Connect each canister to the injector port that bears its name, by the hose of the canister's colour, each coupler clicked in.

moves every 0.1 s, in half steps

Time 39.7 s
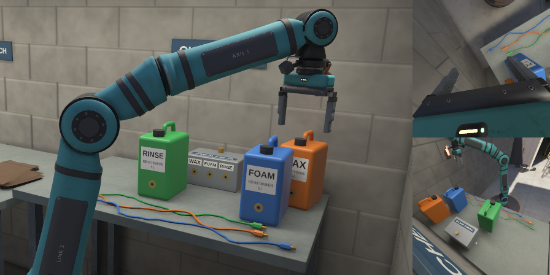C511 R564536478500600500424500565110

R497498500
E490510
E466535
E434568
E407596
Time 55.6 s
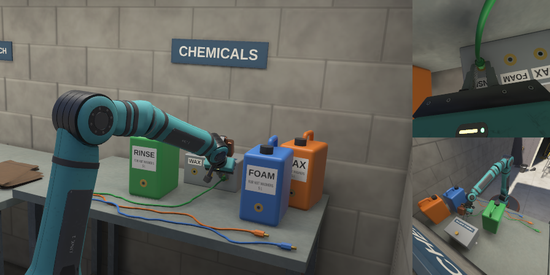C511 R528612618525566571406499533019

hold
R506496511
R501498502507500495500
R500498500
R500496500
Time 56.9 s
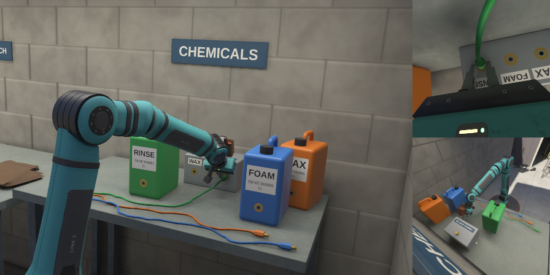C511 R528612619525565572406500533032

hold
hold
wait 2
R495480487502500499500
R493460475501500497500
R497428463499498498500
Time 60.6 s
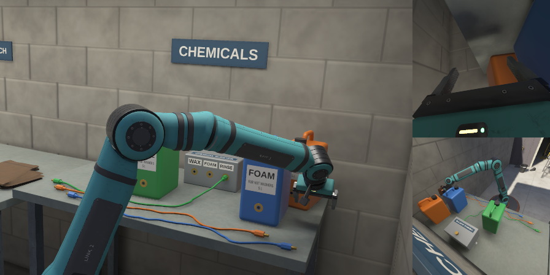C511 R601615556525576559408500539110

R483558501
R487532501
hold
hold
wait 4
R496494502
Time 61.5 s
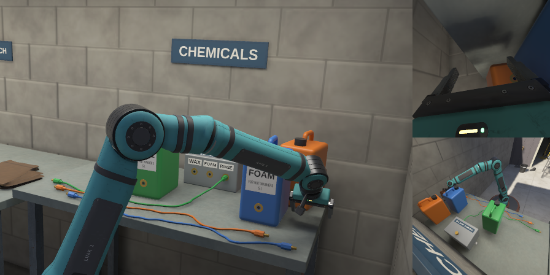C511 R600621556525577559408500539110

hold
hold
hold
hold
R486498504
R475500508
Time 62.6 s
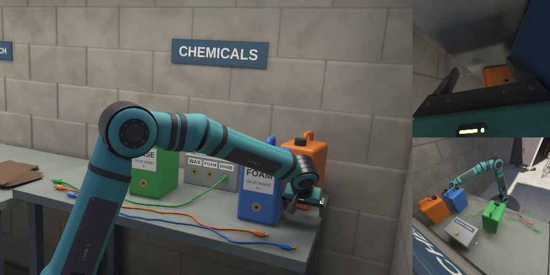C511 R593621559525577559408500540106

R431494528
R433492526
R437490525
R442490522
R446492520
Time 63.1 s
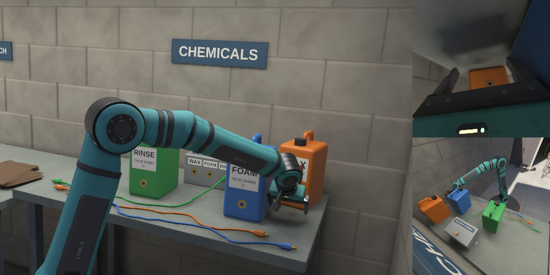C511 R581621564525577559408500539107

R448492520
R451492518
R453492517
R457494516
R459492517
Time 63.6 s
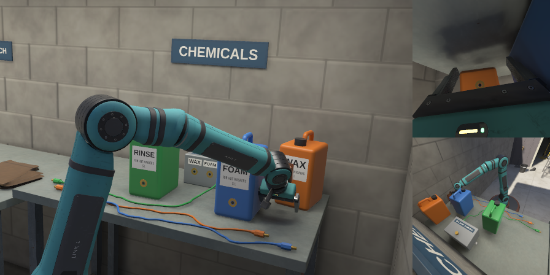C511 R574621567525577559408500539107

R463494515
hold
R483494505
R508496494
R531496485
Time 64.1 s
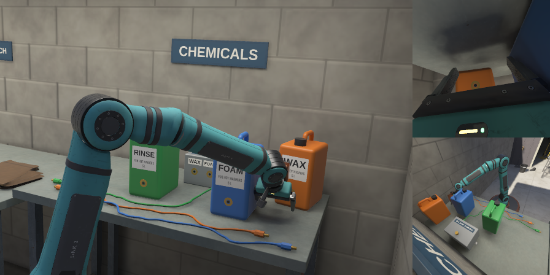C511 R572621568525577559408500538110

R533496484
R523498488
hold
hold
hold
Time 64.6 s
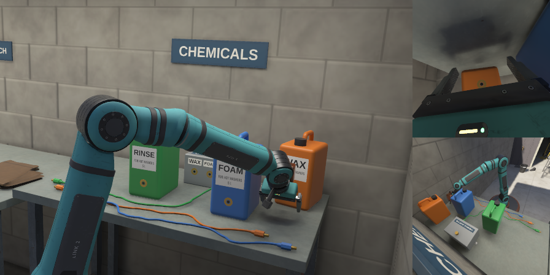C511 R576621566525577559408500539110

hold
hold
R498478496500502500460
R499456487500506500460
R502434460498518501460
R507428431496532502460
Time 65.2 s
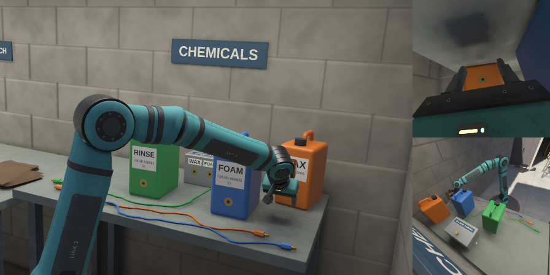C511 R577616564527577558409500542061

R513432401495548503500
R514444382495558503500
R499458378497566502500
R475468383499568498500
R448478401503570494500
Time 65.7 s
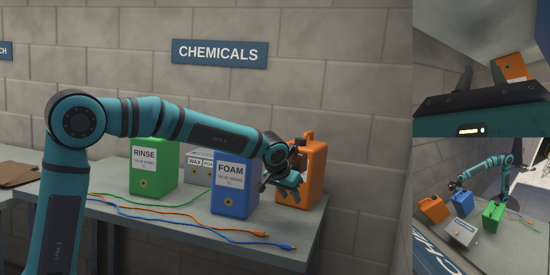C511 R578604540546579540435499576040

R424486416504568493500
R408494436505564489500
R399498451502558488500
R397502462502556486500
R401506469501554485500
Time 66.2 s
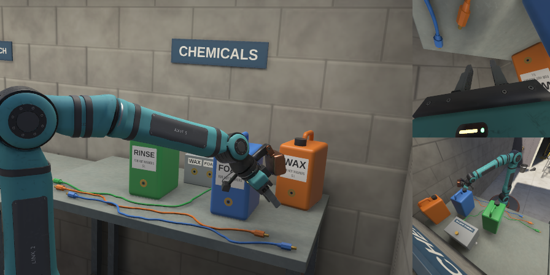C511 R559603526566574516476500597040

R406512473502554484500
R419522477501558484500
R431530482499562484500
R456536490498560486500
R480542500497552488500
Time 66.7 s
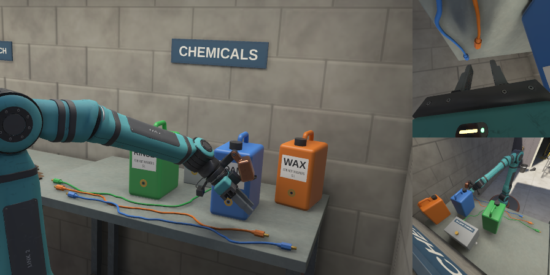C511 R542608522574565486519500598040

R501542504498542492500
R512538507499532496500
R510522505499520498500
hold
R500500500
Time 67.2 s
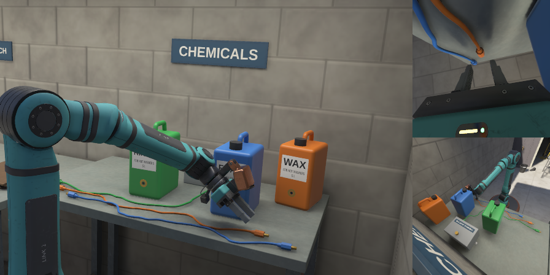C511 R543615523572562468540500591040

hold
R499498498
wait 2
R499498498
hold
R501500497
hold
R499498498
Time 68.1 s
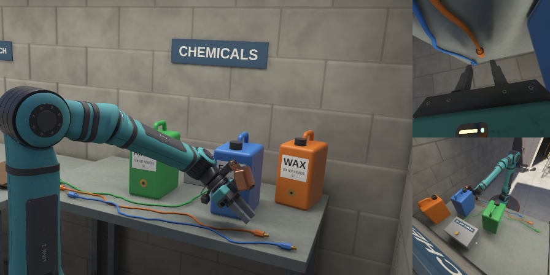C511 R544615523572562468541500591040

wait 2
R510508493
R522522490
R531538486
R531546486
R524544490
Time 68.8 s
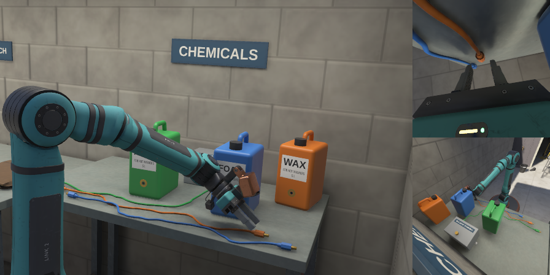C511 R548621521572562468541500591040

R514536492
R507520495
hold
hold
R498498501500500500460
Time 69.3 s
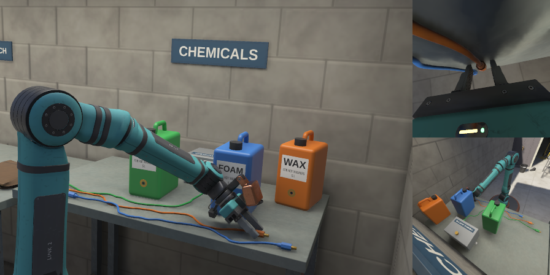C511 R550626520572562468541500591040

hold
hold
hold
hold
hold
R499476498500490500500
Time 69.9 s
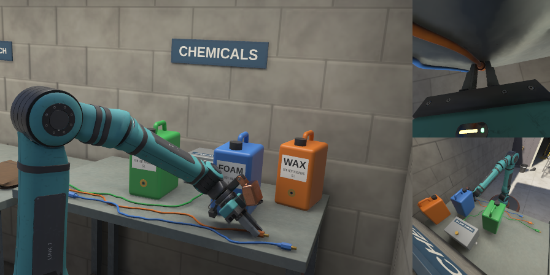C511 R550626520572562468540500591019

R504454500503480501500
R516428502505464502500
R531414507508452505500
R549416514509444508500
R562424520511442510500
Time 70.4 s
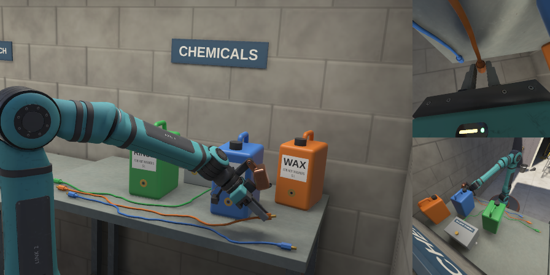C511 R556611522575566494511497599020

R574440523508444511500
R580452525507450512500
R582462525506452512500
R582470528505454513500
R582476533504452513500
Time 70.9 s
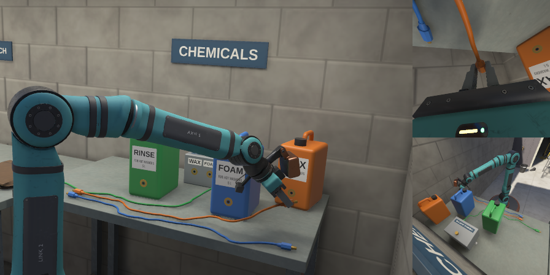C511 R574602528564573523475492596019

R579480541504450511500
R567486556506442508500
R549492573507436503500
R508504593513436495500
R468518609519440488500
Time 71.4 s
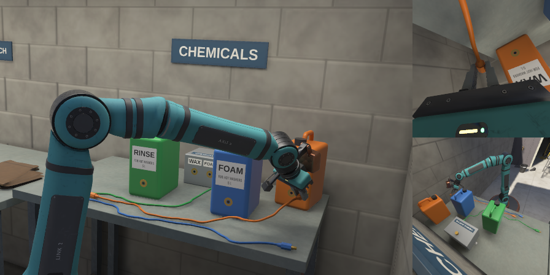C511 R585602542545573551437486576019

R448532618522450487500
R450540620522460488500
R473546612517472492500
R493546599512482495500
R506536575508490497500
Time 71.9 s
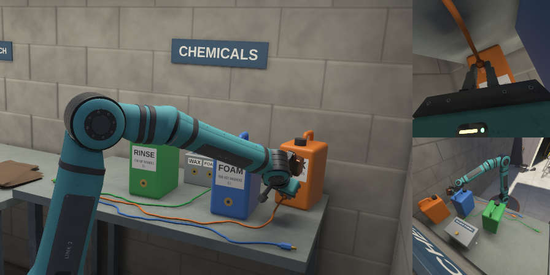C511 R579611566536562570419483556019

R511528556
R507514532
hold
hold
hold
hold
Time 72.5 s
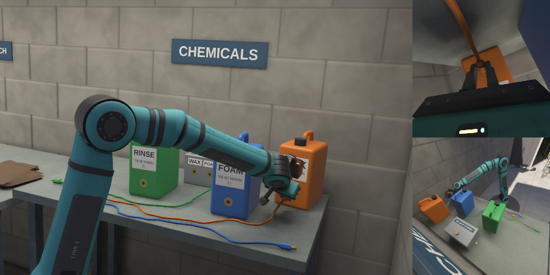C511 R581614572535561571418483555019

hold
R497498502
hold
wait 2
R499498506493496504500
R502502511488494508500
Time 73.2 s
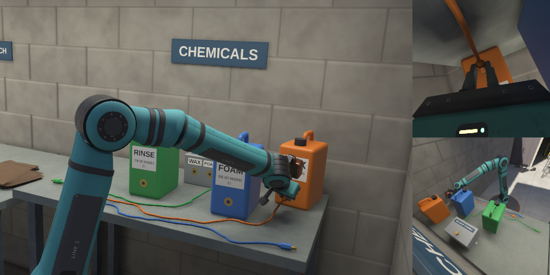C511 R581614572534562571418483555019

R507504517483494511500
R507506517483494511500
R508502516
R508498516
R510496515498500501500
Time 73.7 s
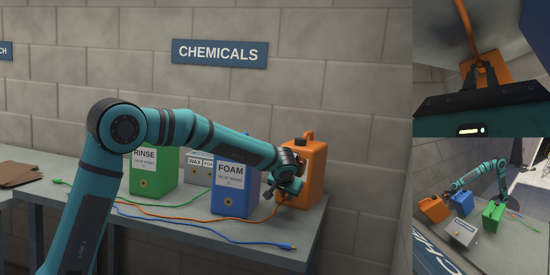C511 R583615576527570565417482554019

R507496515
R505494511503502498500
R504492509507502496500
R503490505510502493500
R503484505512502492500
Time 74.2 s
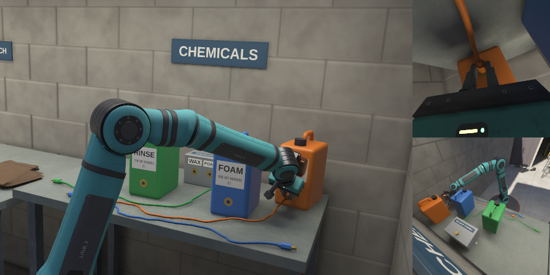C511 R584615578529569566418482554019

R505480504512502490500
R504476502512502490500
hold
R502484503510502493500
hold
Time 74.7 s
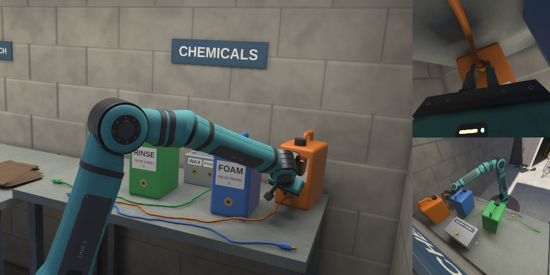C511 R585614578531565570417482554019

hold
hold
R521490536502502499500
R539490560
R530492550
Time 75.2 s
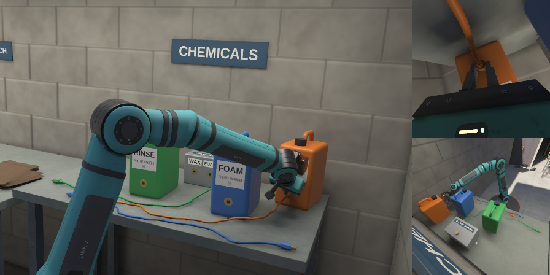C511 R587613581531565569418482554020

R512496521
R492494496
hold
hold
hold
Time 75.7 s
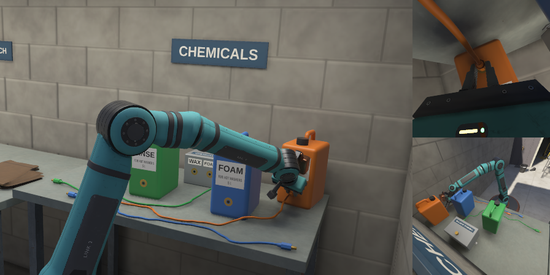C511 R589614584533563570418482555019

R497496499500500500500
hold
hold
R496496498
R497498499
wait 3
R497498499500500500521
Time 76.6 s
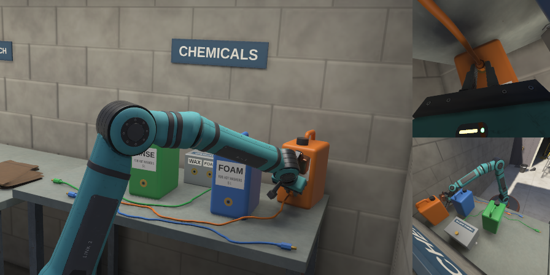C511 R589614584533563570418482555019

hold
hold
hold
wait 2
R488476486
R481454472
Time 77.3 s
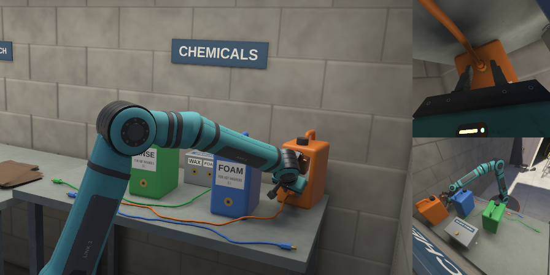C511 R589613584533563570418482555040

R474422457500498500500
R472402454498498501540
R475380459499500503540
R476366463498500504540
R475358473498500504540
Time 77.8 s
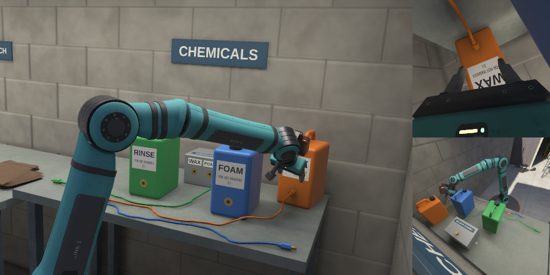C511 R584592575532564570418481555080

R472356480495498503530
R460358491492498503500
R444364499489496505500
R423378510484494505500
R408392520481492503500
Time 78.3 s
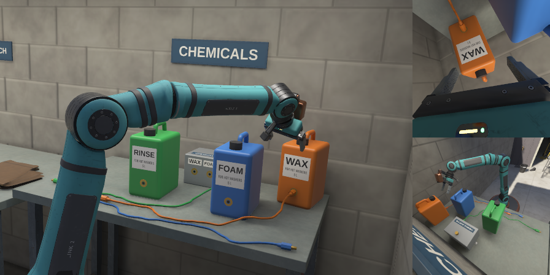C511 R574563573528570566418482554110

R393408529478490503500
R381424536475490502500
R371444543477490500500
R366460545482492497500
R362476546488494496500
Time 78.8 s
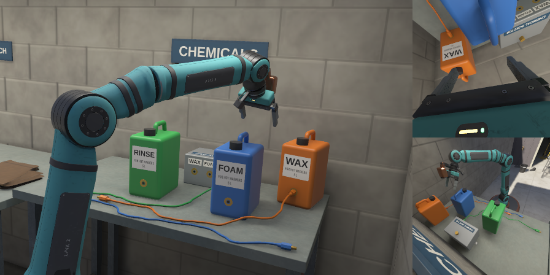C511 R549547581524580555414491551110

R362492546493494492500
R363510547498496489500
R365524547504496486500
R370542543506498485500
R379560537507496487500
